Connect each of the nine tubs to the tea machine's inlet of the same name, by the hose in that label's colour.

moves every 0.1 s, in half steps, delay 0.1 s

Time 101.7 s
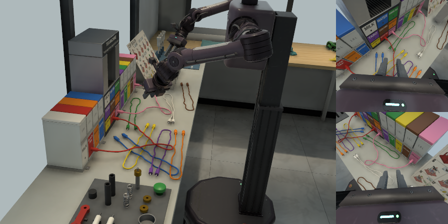C526 R508650747450574455433500574024e613573788 L488650602464574557585500553024e577570529

B498437499
B498438499
B498440499
B499444499
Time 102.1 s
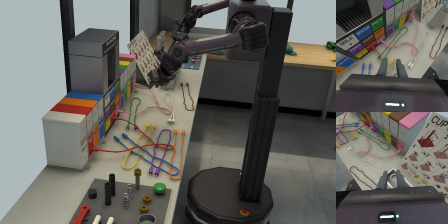C526 R513650776450574455433500574024e618573815 L492650630464574557585500553024e581570556

B499448500
B499453500
R500498496 B499459499
B499467499
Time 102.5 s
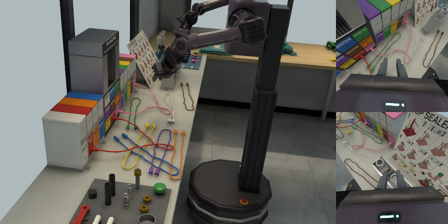C526 R516650798450574455433500574024e622573838 L495650653464574557585500553024e584570579

B499474500
B499482500
B500491500
hold
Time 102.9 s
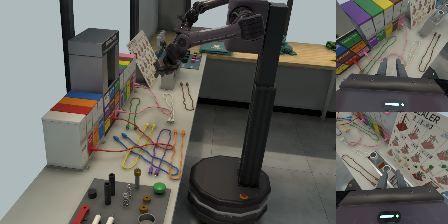C526 R518650808450574455433500575024e624573850 L497649663464574557585501553024e586570591

hold
hold
hold
hold
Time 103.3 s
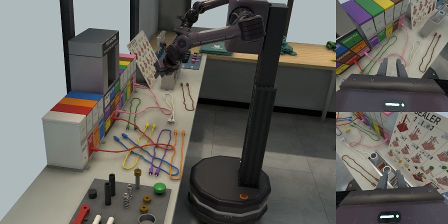C526 R518650807450574456433500574024e624573851 L497650662464574557585500553024e586570592

L508502517
L515508533
L525516558498502499500
L532522578497504498500
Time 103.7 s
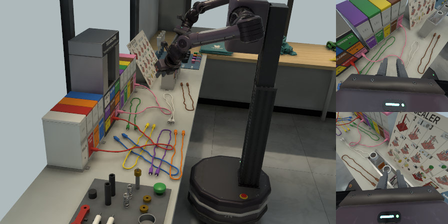C526 R518650808450574456433500575024e624573851 L499651668464574557585500553024e585571592

L536524590
L537524593498502499500
L538524594498504499500
L538524591498504499500
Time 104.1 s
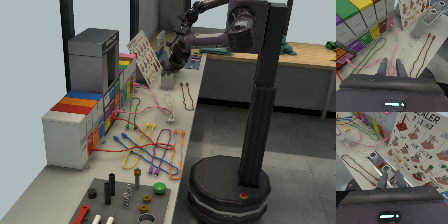C526 R518650808450574456433500575024e624573851 L506657688467576556586500551024e578582593

L538524591498504499500
L538524591497504498500
L538524594
L537524593498502499500e443580559
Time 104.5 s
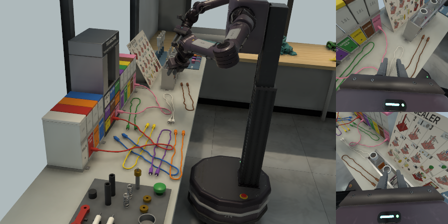C526 R518650808450574456433500575024e624573851 L514662708469577556588500548024e566600599

L538526591498504499500e446574568
L538524591497504501500e449570575
L538524591497504498500
L536524590
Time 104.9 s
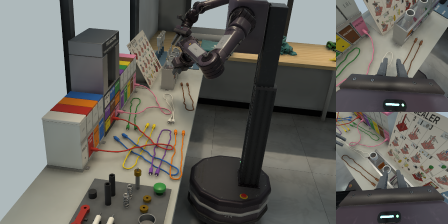C526 R518650808450574456433500575024e624573851 L522668729471578555589500546024e555617613

L538524591498504499500
L539524592498504499500
L538524591498504499500
L537526589498504499500
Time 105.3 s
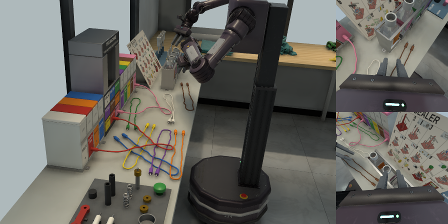C526 R518650808450574456433500575024e624573851 L530674750474580554590500543024e547630633

L537524589498502499500e486526595
L536524590498502499500e491520595
L536526590498506499500e495514591
L536534586498508499500e497508585
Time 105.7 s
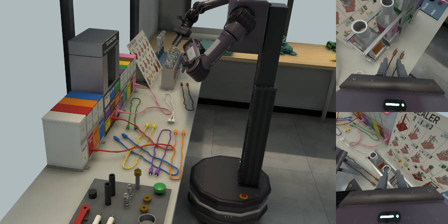C526 R518650808450574456433500575024e624573851 L537680771476581553591500541024e545637653

L531548571498514499500
L525560551500520500500
L515554526500520500500
L506538506500516500500
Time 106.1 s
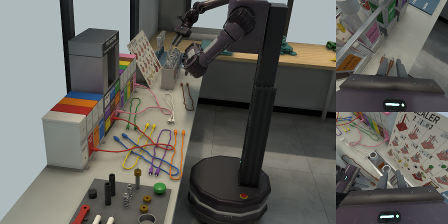C526 R518650808450574455433500575024e624573851 L544691785482582554595501530024e544637668

L502518497
hold
hold
hold
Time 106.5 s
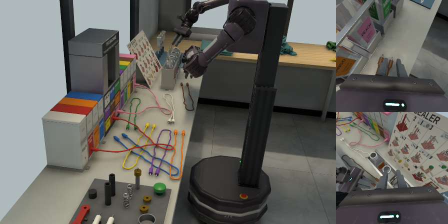C526 R518650808450574455433500575024e624573851 L544695786485582555597500525024e544637669

hold
hold
L501498494
hold
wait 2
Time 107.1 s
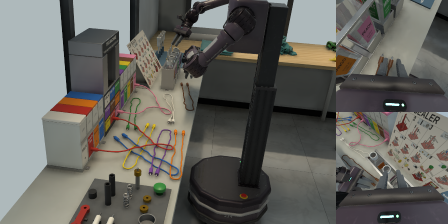C526 R518650808450574455433500575024e624573851 L544695785485582555597500525024e544637668

L499508497500500500506
L498520496
L499534494502500501500
L499540497
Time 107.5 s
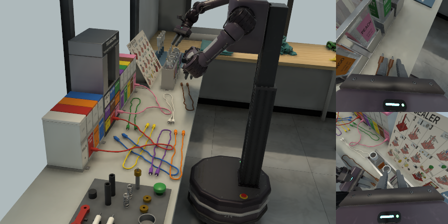C526 R518650808450574455433500575024e624573851 L543697785485582555597500525024e544637668

L499540497
L501532498
L504524498e499498506
L501514498
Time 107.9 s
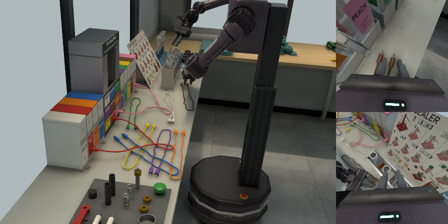C526 R518650808450574455433500575024e624573851 L543706785485582556597500525030e545638668

L501504498
hold
hold
L501502498500500500470
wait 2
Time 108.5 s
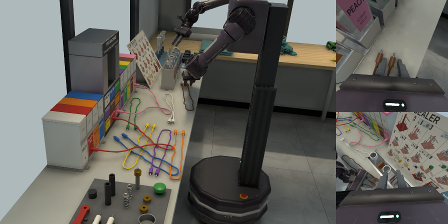C526 R518650808450574455433500575024e624573851 L543707785485582556597500525030e545638668

hold
hold
hold
hold
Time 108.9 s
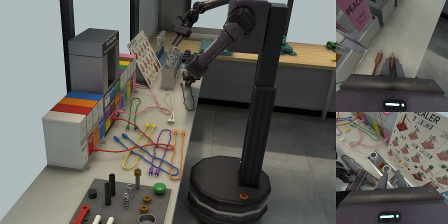C526 R518650808450574455433500575024e624573851 L543707785485581556597500525014e545638669

hold
L500484493500500500500
L503460488
L504430479
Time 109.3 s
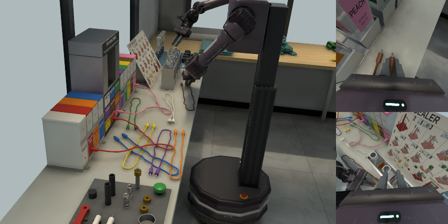C526 R518650808450574455433500575024e624573851 L543705784485581556597500525014e544638668

L498412466
L483408452500496500500e485484460
L467416442500494500500
L454428434500492500500
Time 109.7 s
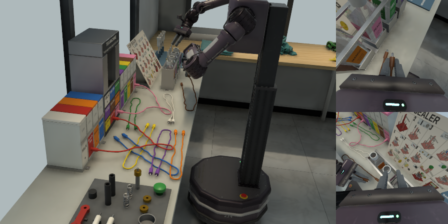C526 R518650808450574455433500575024e624573851 L541687776484581556596500527014e542636660

L448436428500490500500
L445440426500490500500
L443442425500490500500e485466448
L441444424500490500500
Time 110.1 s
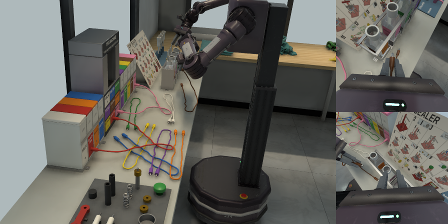C526 R518650808450574455433500575024e624573851 L529673761481581555594500534014e541631648

L441444424498490499500
L443444425498488499500
L444444423499488502500
L447450418499490502500
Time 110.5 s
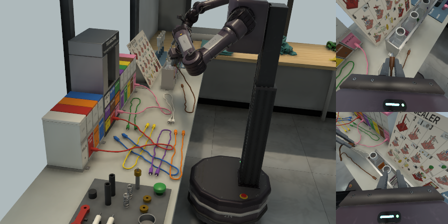C526 R518650808450574455433500575024e624573851 L516661744476581553591500541014e539623637

L451456411500490500500
L459468407500490500500
L466476399500490500500
L473486394500490500500
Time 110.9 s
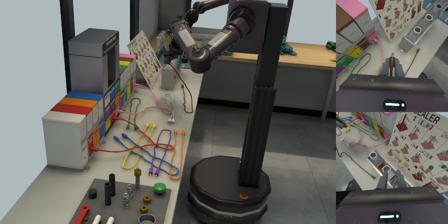C526 R518650808450574455433500575024e624573851 L506652725472581551588500548014e543615622

L479496393500490500500
L478504395500490500500
L475510395500488500500e566444439
L470516397500488500500e561442451
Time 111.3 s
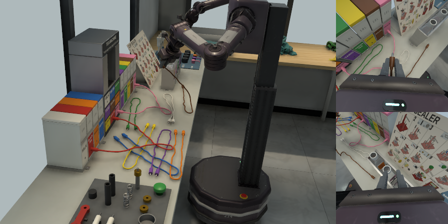C526 R518650808450574455433500575024e624573851 L501652702468582548583500555014e557605605

L464522398500490500500
L459528402500490500500
L457532405500490500500
L456534407499490502500
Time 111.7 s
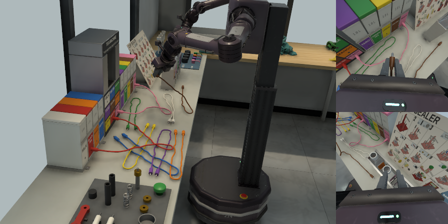C526 R518650808450574456433500575024e624573851 L492657680465582546579500562014e569594596

L456536407497490501500
L456534407498488499500
L456534407500488500500
L453536408500488500500
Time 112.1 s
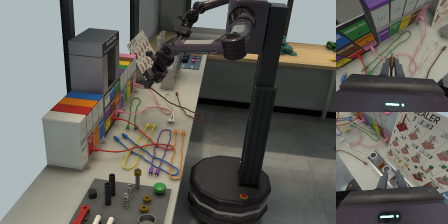C526 R518650808450574456433500575024e624573851 L482665659461582542573500568014e573590594

L454536411500486500500
L451536420499478502500
L450538436499470502500
L457532459500464500500
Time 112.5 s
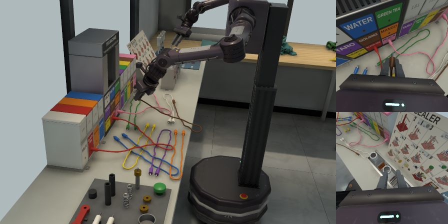C526 R518650808450574456433500575024e624573851 L471674641456582537563500577014e571593595

L467524482500462500500
L470520496497462501500
L472520499499464502500
L474518500500464500500
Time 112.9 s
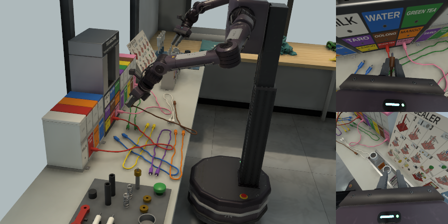C526 R518650808450574456433500575024e624573851 L463680637447582523540500592014e568599598

L477518500500464500500
L481514500500474500500e482520515
L488508500500484500500
L496502500499492502500
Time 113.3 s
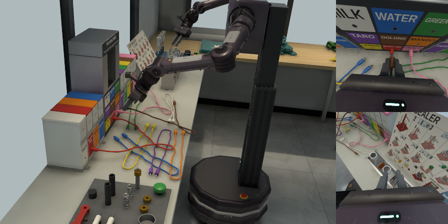C526 R518650808450574456433500575024e624573851 L458684637444582510518500598014e565605601

hold
L503498499500500500500
hold
hold
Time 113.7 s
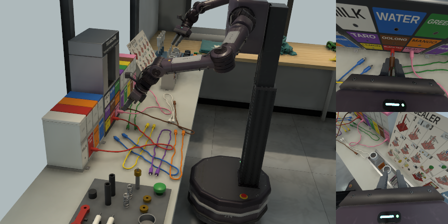C526 R518650808450574456433500575024e624573851 L457684637443582509516500599014e564606602

hold
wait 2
L503498502
hold
L503498499
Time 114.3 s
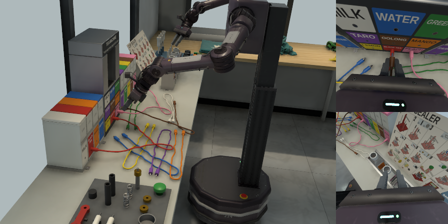C526 R518650808450574456433500575024e624573851 L457684637443582509516500599014e564606602

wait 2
L487498502
L474496505501498498500
L470496507
L475498506
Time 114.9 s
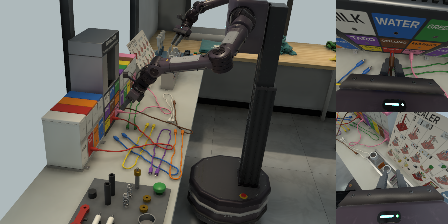C526 R518650808450574456433500575024e624573851 L454684637444582509515500599014e562608603

L478500505
L478498505
L477498502499500502500
L475498503500500504500
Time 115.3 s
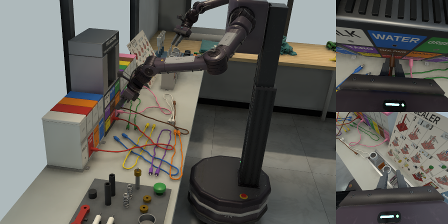C526 R518650808450574456433500575024e624573851 L449684638444582509515500599014e557610607

R498500499 L466496502501500506500
L463496503502498508500
L461496502
hold
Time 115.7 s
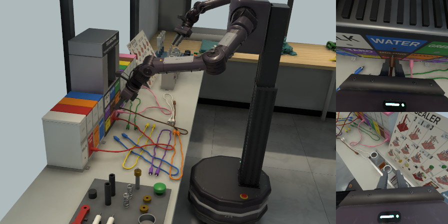C526 R519649808450574455433500574024e624574851 L448684639444583509516500599014e555611609

hold
hold
L465496504500498500500
L465496504499496490500
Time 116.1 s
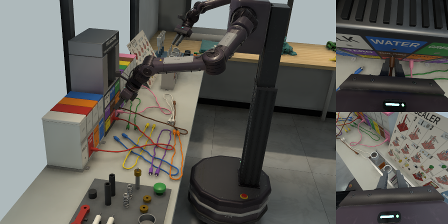C526 R519649808450574455433500574024e624574851 L447684639444583509516500599014e555612610

L465496504500494493500
L466494505502496501500
L472494504501500506500
L473496502502504508500
